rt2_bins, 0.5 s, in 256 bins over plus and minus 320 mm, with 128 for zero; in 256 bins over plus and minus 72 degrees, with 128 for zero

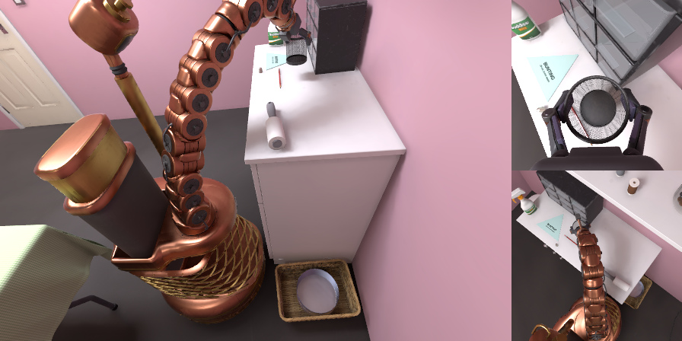R 497 480 991, 36 60 -72, 86 -51 0, 78. Camera 409 -482 1323, -12 67 -73, 99 3 -13

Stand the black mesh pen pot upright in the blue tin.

0 135 84 131 128 128 121 72
